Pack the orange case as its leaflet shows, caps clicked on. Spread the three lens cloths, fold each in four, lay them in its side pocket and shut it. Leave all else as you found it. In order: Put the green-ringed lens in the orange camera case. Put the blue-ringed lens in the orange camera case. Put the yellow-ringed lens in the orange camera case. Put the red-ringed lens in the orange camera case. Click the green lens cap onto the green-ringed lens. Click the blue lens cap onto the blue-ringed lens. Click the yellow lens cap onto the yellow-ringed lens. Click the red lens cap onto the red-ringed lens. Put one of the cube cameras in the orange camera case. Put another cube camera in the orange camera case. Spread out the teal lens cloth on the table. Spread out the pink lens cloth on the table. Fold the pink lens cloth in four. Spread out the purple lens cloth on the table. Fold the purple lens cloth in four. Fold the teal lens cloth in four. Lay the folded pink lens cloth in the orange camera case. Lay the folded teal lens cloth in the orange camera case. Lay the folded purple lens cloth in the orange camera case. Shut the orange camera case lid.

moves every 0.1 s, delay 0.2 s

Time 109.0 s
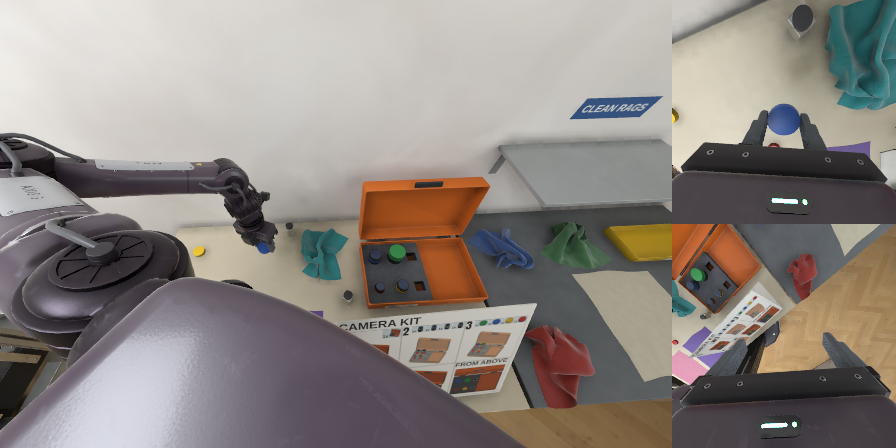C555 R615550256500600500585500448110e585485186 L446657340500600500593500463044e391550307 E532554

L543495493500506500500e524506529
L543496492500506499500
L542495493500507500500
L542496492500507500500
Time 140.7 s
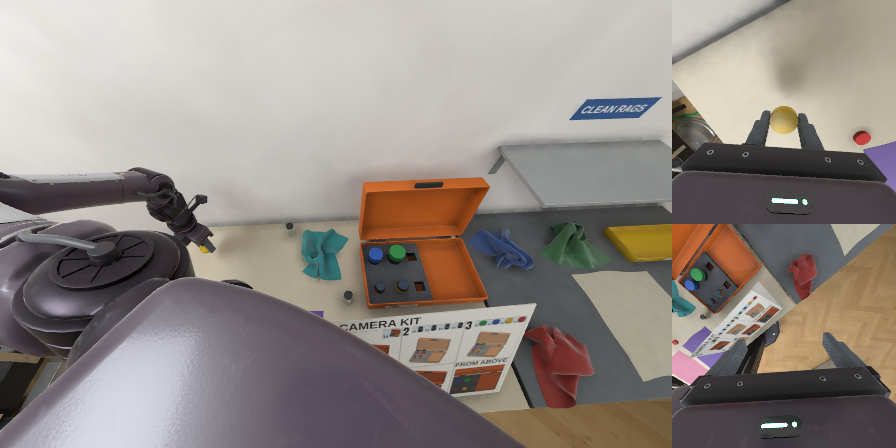C555 R615550256500600500585500448110e585485186 L395663343500600501591501458039e382543288 E532554

L542495489500504500500
L542495489500504500500
L542495489500505499500
L542495490500505499500
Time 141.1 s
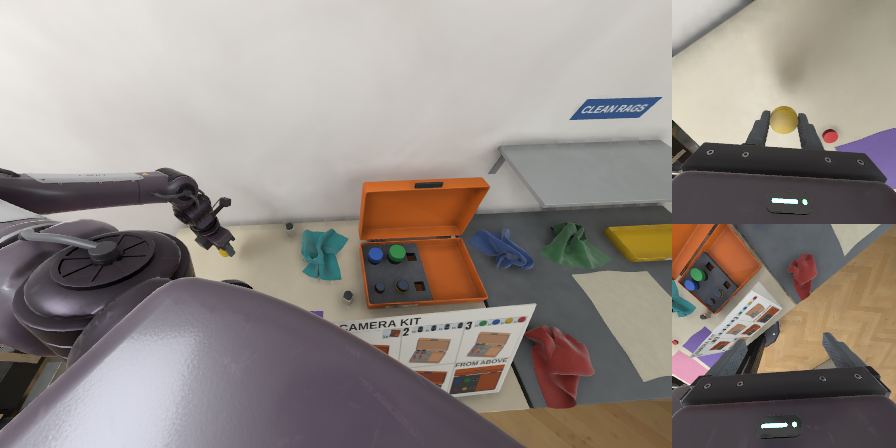C555 R615550256500600500585500448110e585485186 L414661338499600500588501452039e383544290 E532554

L542495490500504500500
L542496490500504500500
L542497490500504500500
L542497490500503500500
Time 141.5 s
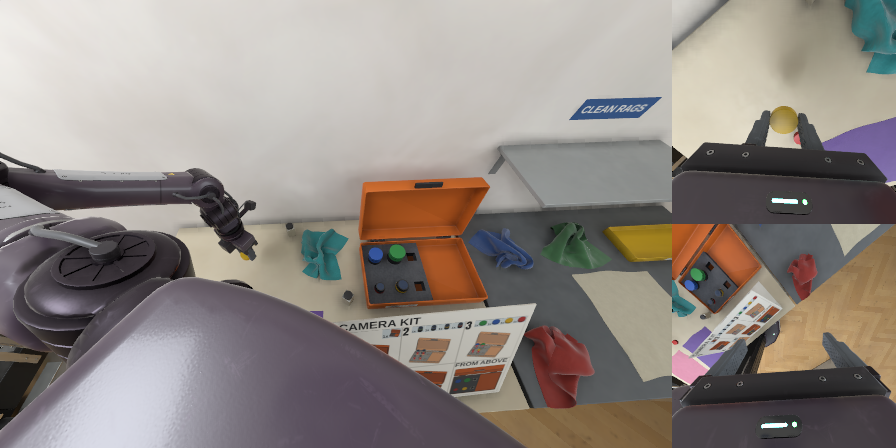C555 R615550256500600500585500448110e585485186 L432660334500600500584500446039e386546297 E532554

L542496491500503500500
L542497491500503500500
L542498491500503499500
L542498491500503500500
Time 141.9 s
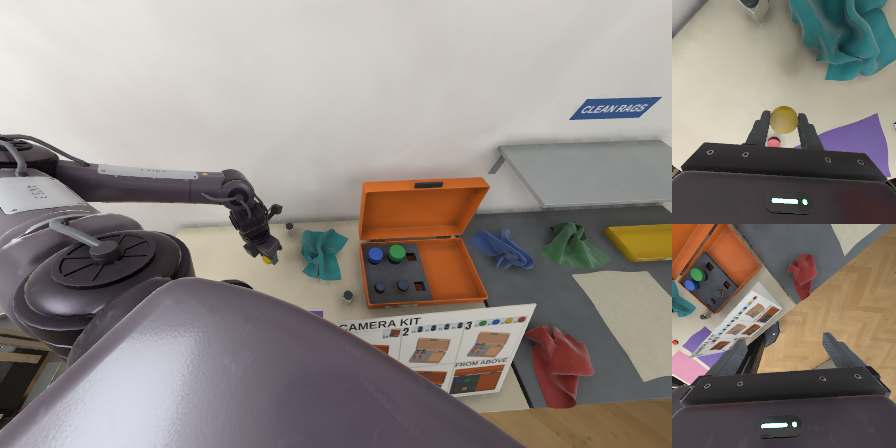C555 R615550256500600500585500448110e585485186 L451659330499600500581501442039e392551308 E532554

L542498490500503500500
L542497491500503500500e533512530
L541497491500503500500e536510529
L541497491500503500500e537511526
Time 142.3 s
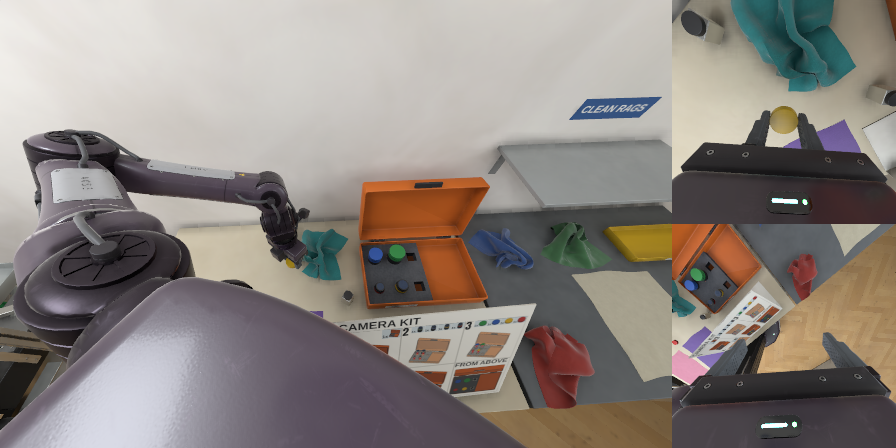C555 R615550256500600500585500448110e585485186 L470658326499600500579500438039e404556320 E532554

L542498490500503500500e539511524
L542499491500503500500e542510522
L542499491e543509519
L542499491500501499500e543508515
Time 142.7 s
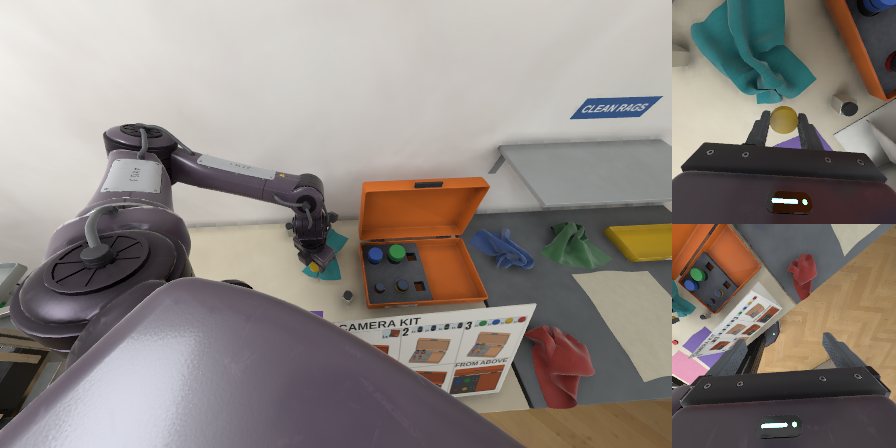C555 R614550255500600500585500448110e585485185 L488657323499600500576501435039e421561331 E532554

L541499492
L541500492500501500500e546504510
L542501491e549497509
L541501492
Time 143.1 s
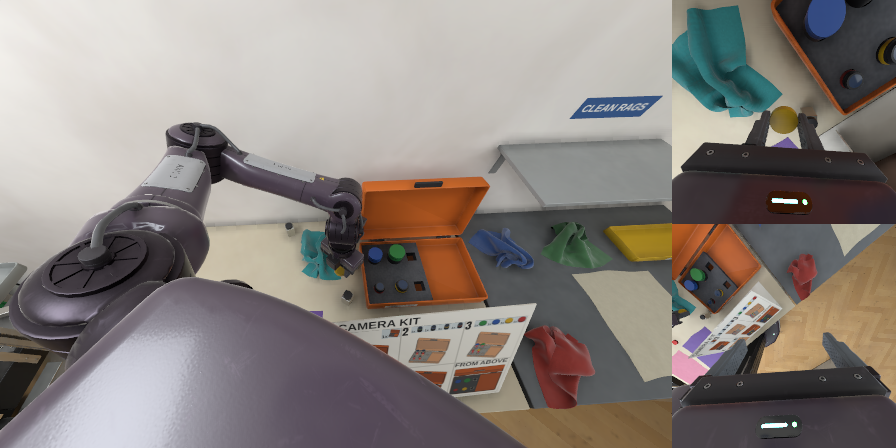C555 R614550255500600500585500448110e584485185 L507657319499600500575500434039e440564337 E532554

L541500493
L541500492
L541500492e546497495
L541501492e547491493
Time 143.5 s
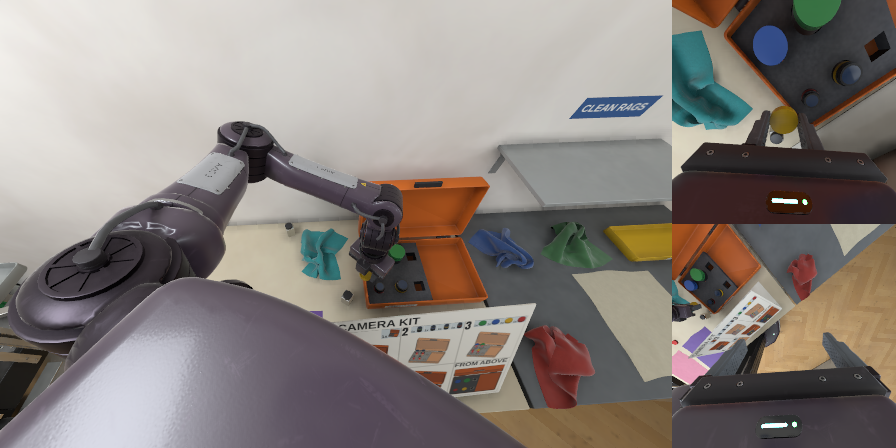C555 R614550255500600500585500448110e584485185 L526657316499600500575501433039e460565337 E532554

L540502493e542497490
L537505493e537504487
L528511494
L518515497
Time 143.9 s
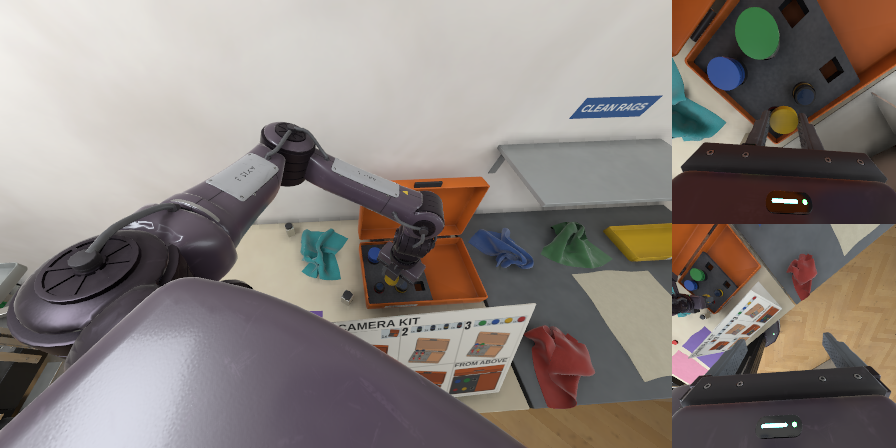C555 R614550255500600500585500448110e584485185 L544659313499600500575501433039e479563333 E532554

L510513499
L505507499
L501503499
hold
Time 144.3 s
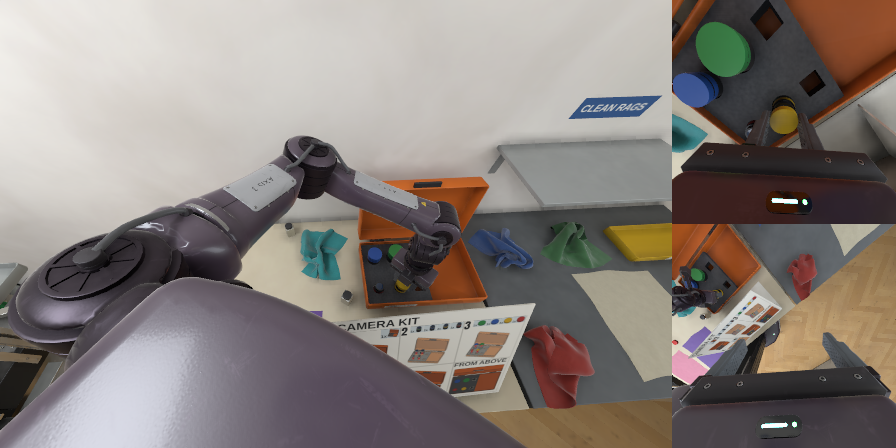C555 R614550255500600500585500448110e584485185 L550665312499600500575500433039e485567329 E532554

hold
hold
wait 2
L497499500
hold
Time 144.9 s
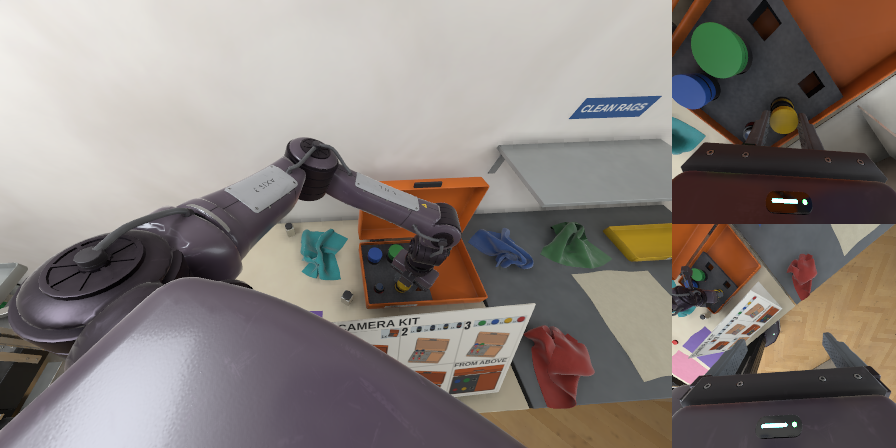C555 R614550255500600500585500448110e584485185 L550665312499600500575500433039e485567329 E532554

L498499500
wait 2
L499500501
L499501501
L499501501
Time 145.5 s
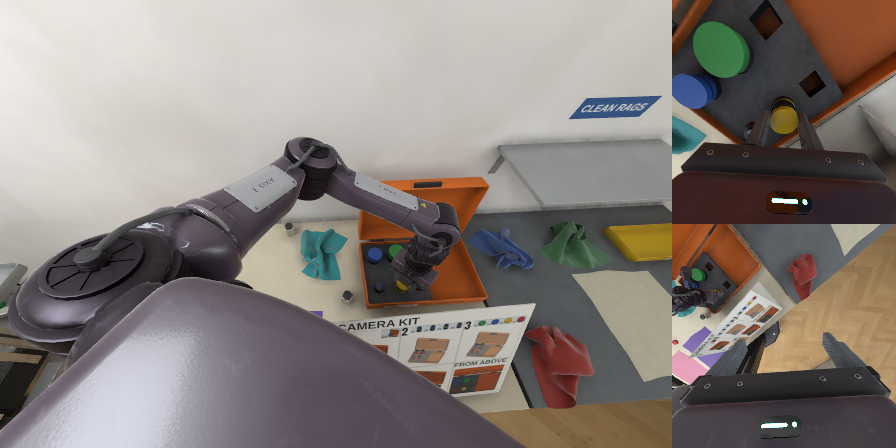C555 R614550255500600500585500448110e584485185 L550665312499600500575500433039e485567329 E532554

L499501501
hold
hold
L498499500
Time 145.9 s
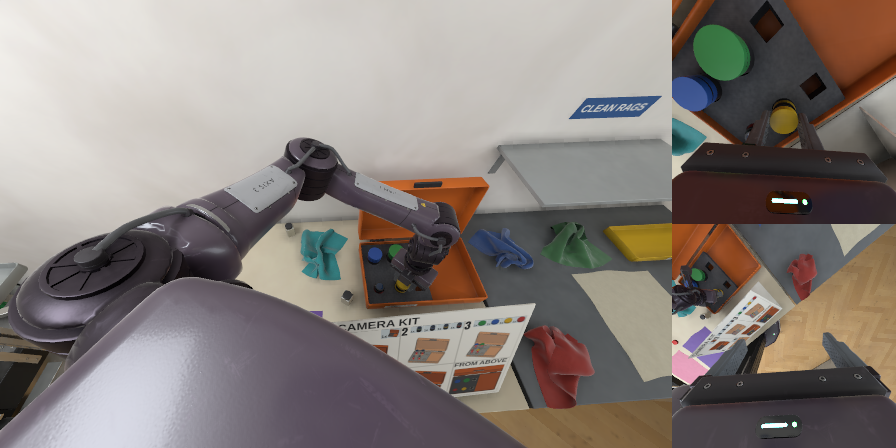C555 R614550255500600500585500448110e584485185 L550666313499600500575500433039e485567329 E532554

hold
hold
L499501500
L499502500
L499503499
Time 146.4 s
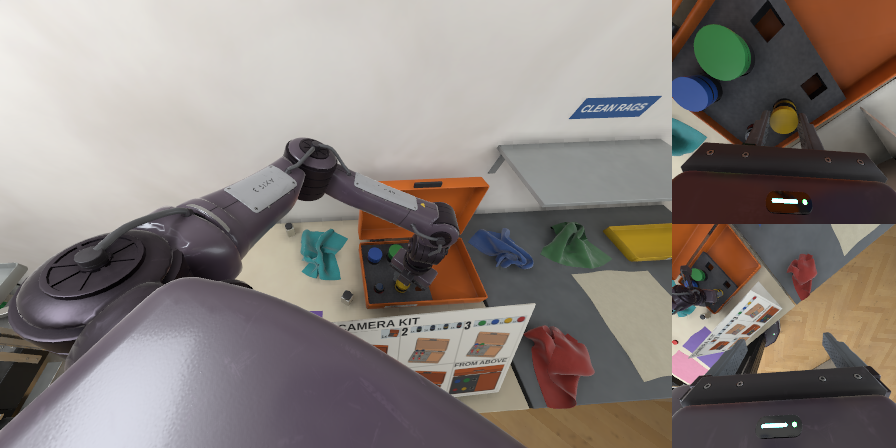C555 R614550255500600500585500448110e584485185 L550666313499600500575500433039e485567329 E532554

L499503499
L499502500
L498503500
hold
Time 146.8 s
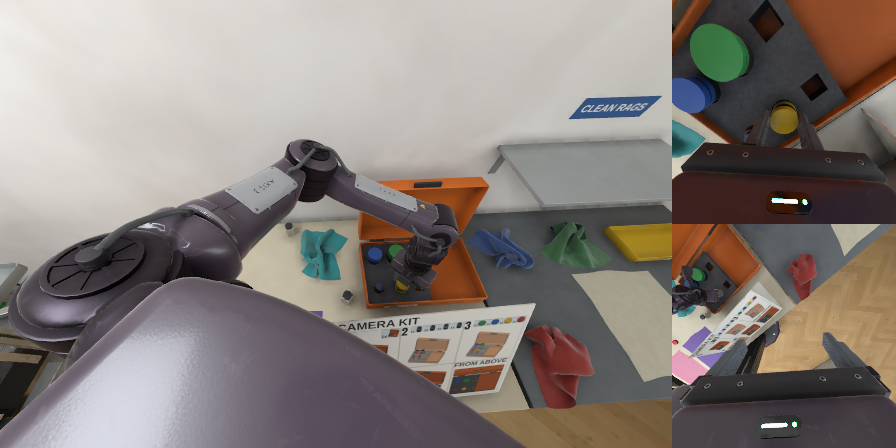C555 R614550255500600500585500448110e584485185 L550667313500600500575500433039e485568329 E532554

hold
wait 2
L498502500
L497502501
L498502501
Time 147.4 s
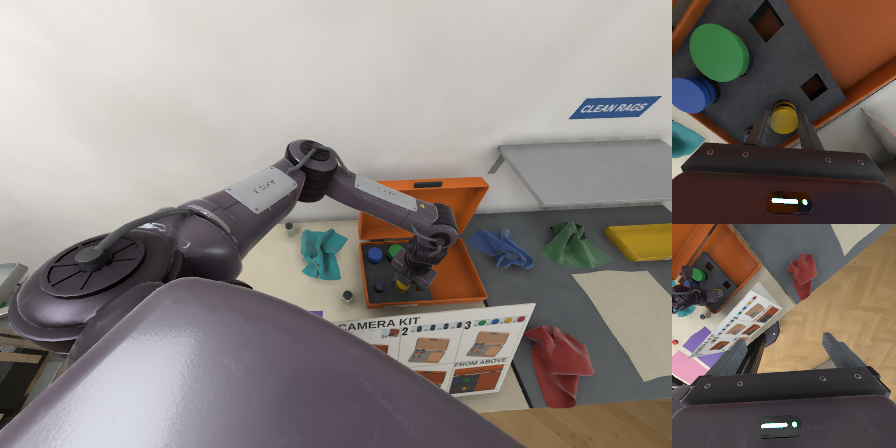C555 R614550255500600500585500448110e584485186 L550667313500600500575500433039e485568329 E532554

L499502501
hold
L499503500
L500502499
hold
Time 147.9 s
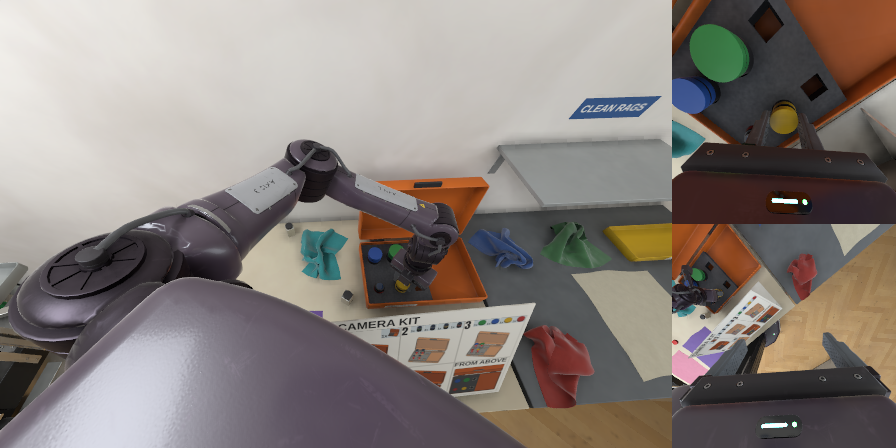C555 R614550256500600500585500448110e584485186 L550667313500600500574500433039e485568329 E532554

L498503499
hold
L497502499
L496502499
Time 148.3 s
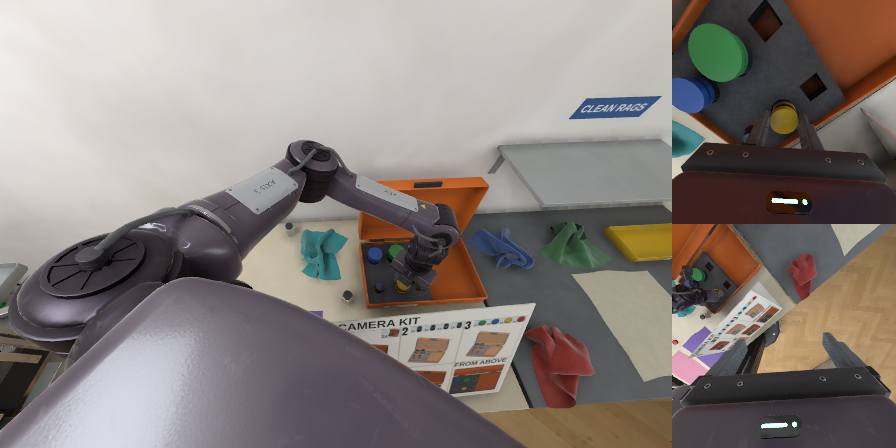C555 R614550256500600500585500448110e584485186 L550667313500600500575500433039e485568329 E532554

L495502500
hold
L495503500
hold
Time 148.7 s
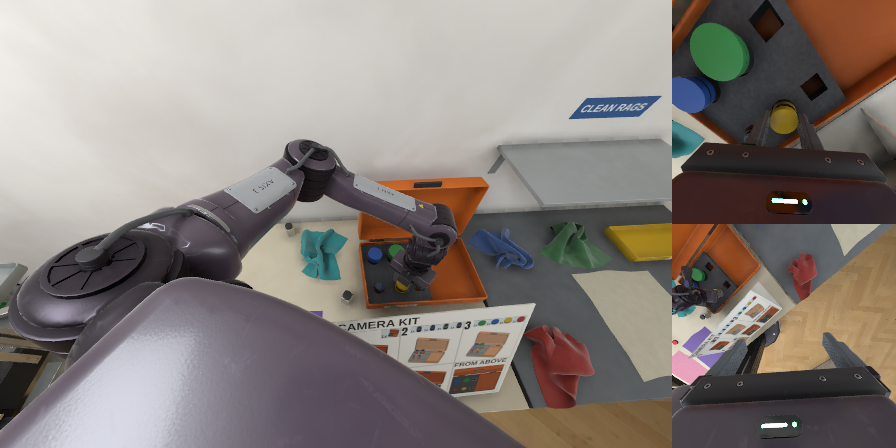C555 R614550255500600500585500448110e584485185 L550667313500600500575500434039e484568329 E532554

L495503501
L495503502
hold
L496503502
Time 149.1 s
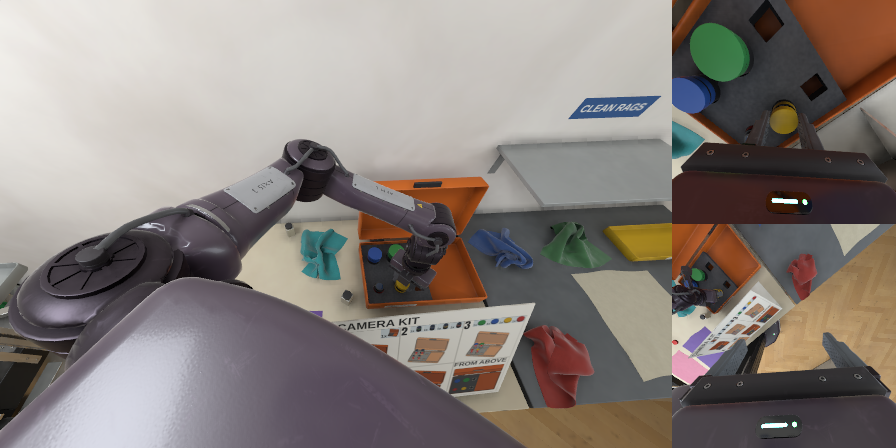C555 R614550255500600500585500448110e584485186 L550667313501600499575499433039e483568330 E532554

L497503503
hold
L497503503
L499503503
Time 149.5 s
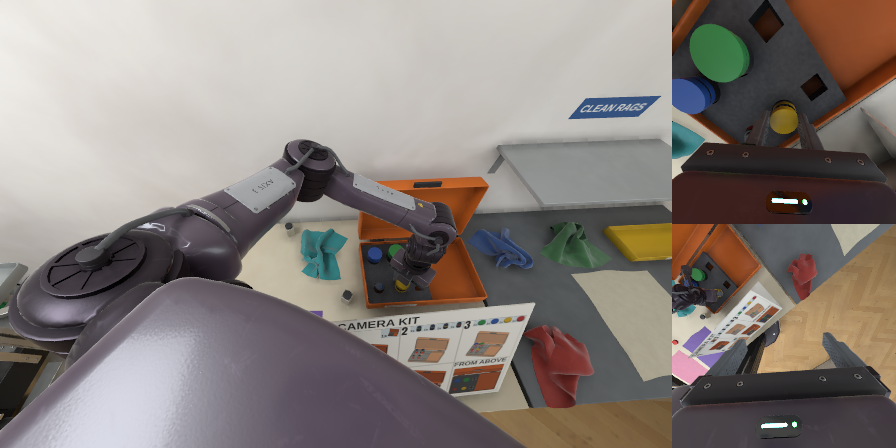C555 R614550256500600500585500448110e584485186 L550667314500600499574499433039e484568330 E532554

L499503502
hold
L500502501
L500502500
hold
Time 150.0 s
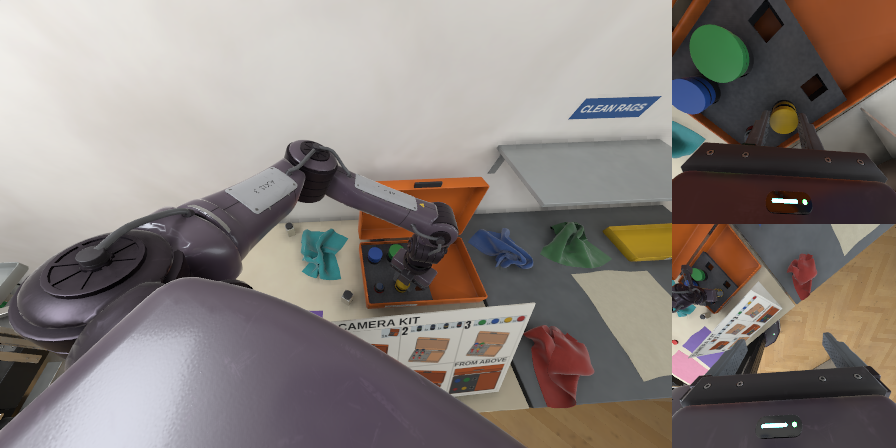C555 R614550256500600500585500448110e584485186 L550667314500600499574500433039e485568329 E532554

L499503499
L499502498
hold
L497502499
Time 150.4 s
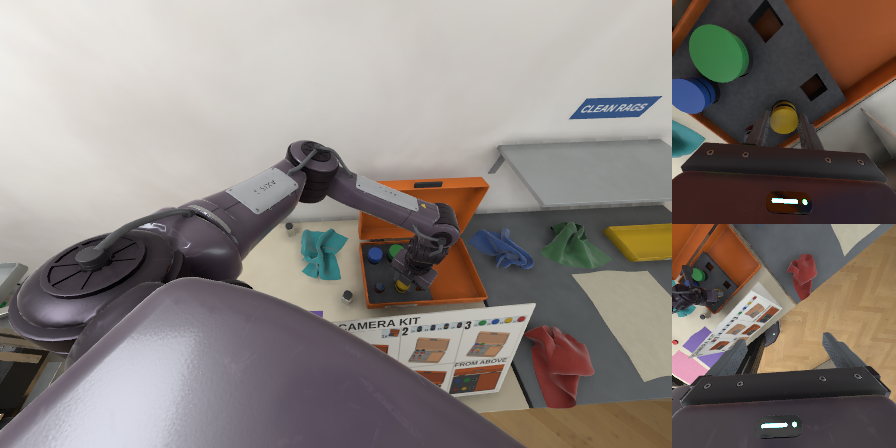C555 R614550256500600500585500448110e584485186 L551667313499600500574500433039e485568329 E532554

L496502500
L496502500
L495503501
hold
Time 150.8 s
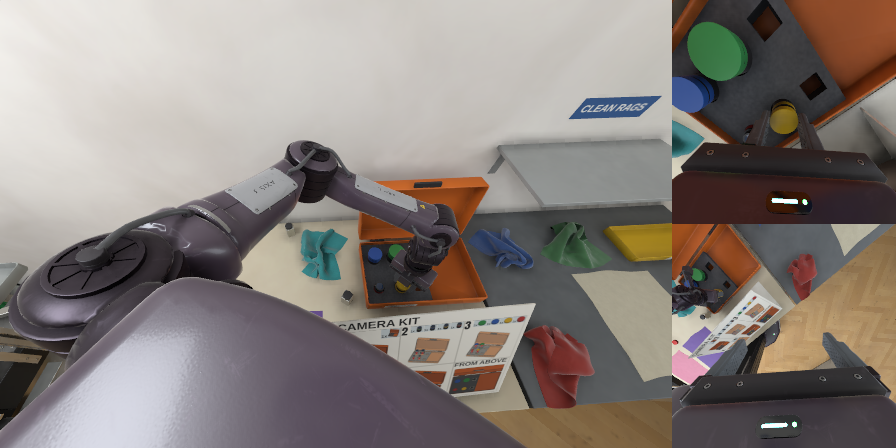C555 R614550255500600500585500448110e584485185 L550667313500600500575500433039e484568329 E532554

L495502501
hold
L496503501
L496503502
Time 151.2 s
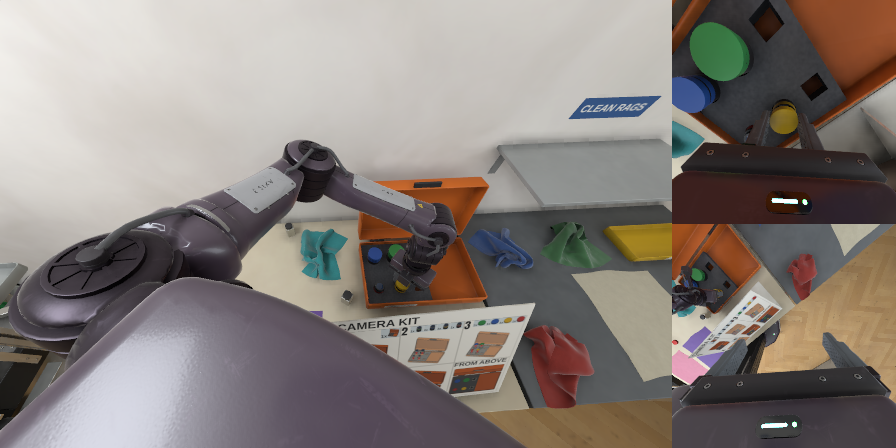C555 R614550255500600500585500448110e584485185 L550667313500600500575499433039e484568330 E532554

L496503502
L496503503
L497503502
hold
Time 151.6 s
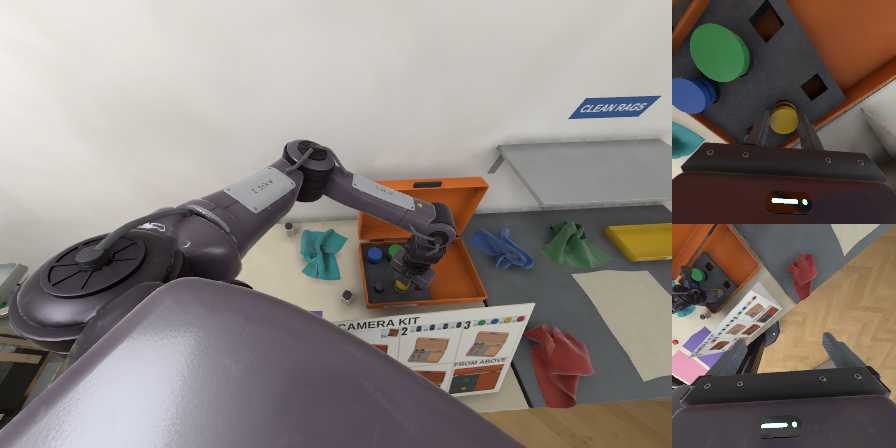C555 R614550256500600500585500448110e584485186 L550667313500600499574499433039e484568330 E532554

hold
L498503501
hold
L497503501
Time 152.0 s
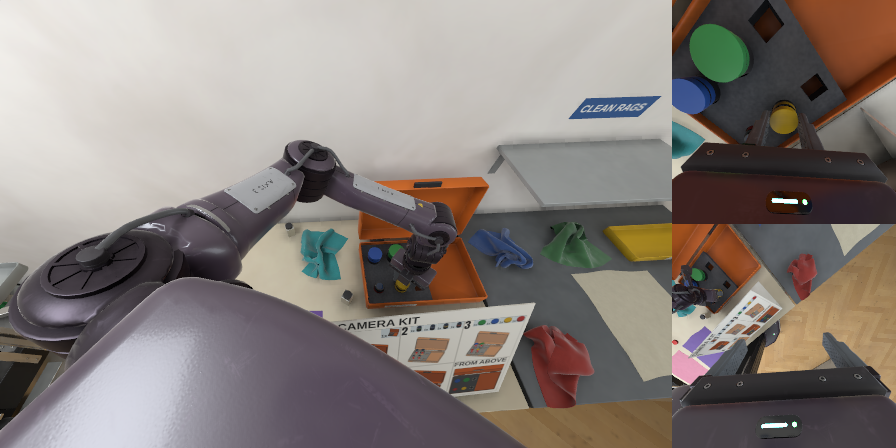C555 R614550256500600500585500448110e584485186 L550667313500600499574499433039e484568330 E532554

hold
L497502500501502500500
hold
L498503500501498501500
L497503500500496501500
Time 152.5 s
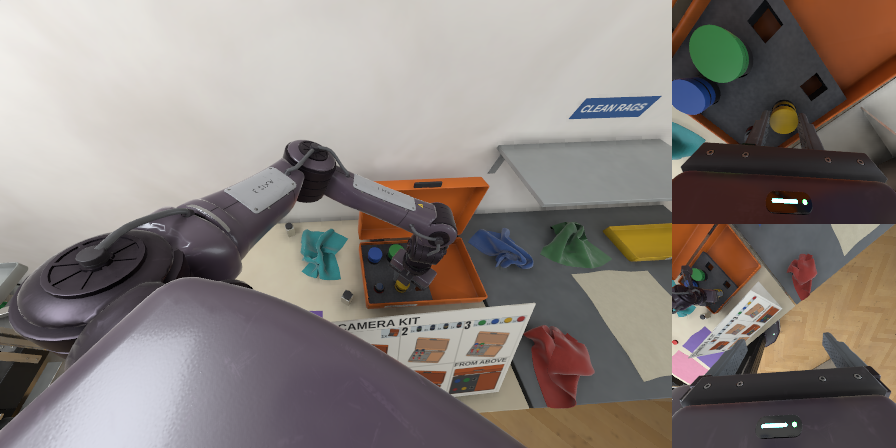C555 R614550256500600500585500448110e584485186 L550667313500600500573499432039e484568329 E532554

hold
L498502500501501500500
L498502500501503500500
L498503501
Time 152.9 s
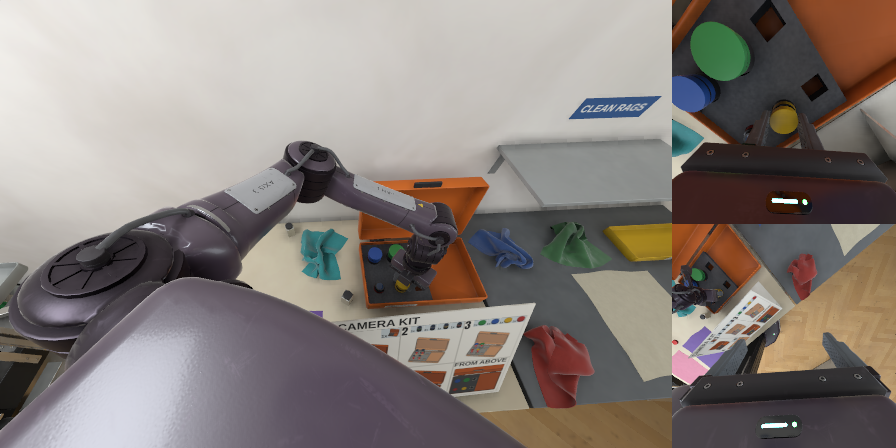C555 R614550255500600500585500448110e584485186 L550667313500600500575500434039e484569329 E532554

L497503500500500501500
L498503500501497501500
L498502500501497500500
L498503501500500500500
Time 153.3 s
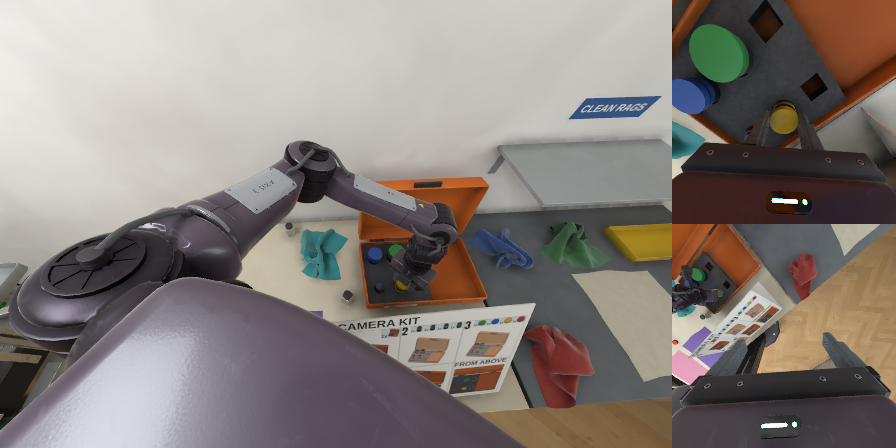C555 R614550255500600500585500448110e584485186 L550667313500600500575500434039e485569329 E532554

L498503501500503500500
L499502500501503500500
L499503499501500500500
L498503500501497500500
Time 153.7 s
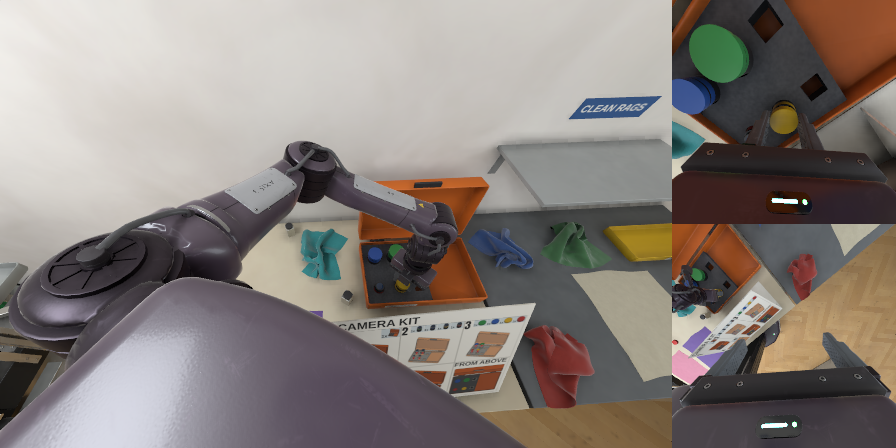C555 R614550256500600500585500448110e584485186 L550667313500600499574500432039e485568329 E532554

L498502500501497500500
L498502499
L498503499500502500500
L498503499500504500500
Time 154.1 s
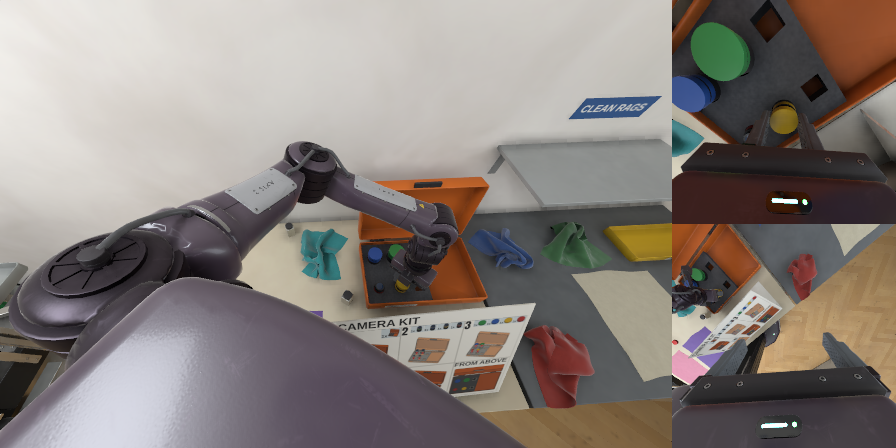C555 R614550255500600500585500448110e584485186 L550667313500600500576500435039e485569329 E532554

L497503500
L496502500501498500500
L496502501501496501500
L496503501500498501500
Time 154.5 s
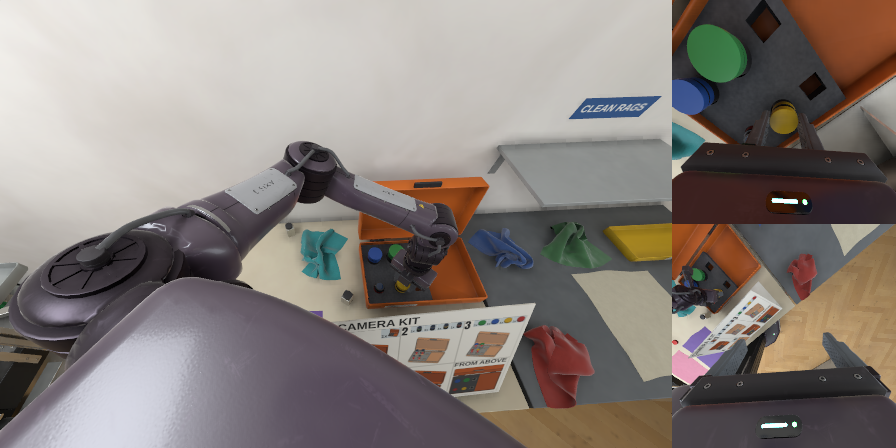C555 R614550255500600500585500448110e584485186 L550667313500600500574500433039e484569329 E532554

L496503500500501500500
L497503501500503500500
hold
L497503500501499501500
